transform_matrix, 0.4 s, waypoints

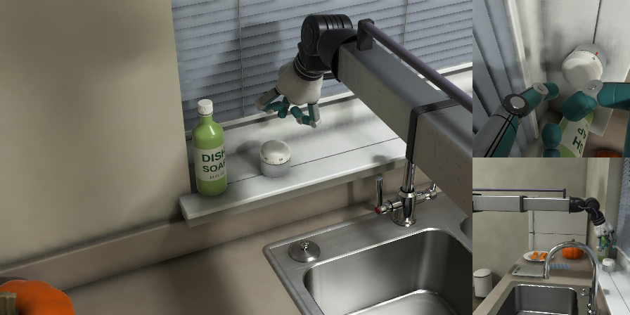R 41 -1006 133, 11 -49 -86, 53 77 -37, 10, tips 0 0 147, 17 9 108, -16 10 108. Camera 518 40 815, -28 -78 -56, -93 36 -5
matrix: -0.842 0.528 0.114 0.041 0.413 0.765 -0.494 -1.006 -0.348 -0.369 -0.862 0.133; gripper: 0.010; thumb: 0.000 0.000 0.147; index: 0.017 0.009 0.108; middle: -0.016 0.010 0.108

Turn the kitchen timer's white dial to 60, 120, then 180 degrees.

matrix: -0.841 0.529 0.116 0.041 0.410 0.762 -0.501 -1.006 -0.353 -0.374 -0.858 0.086; gripper: 0.009; thumb: 0.000 0.001 0.147
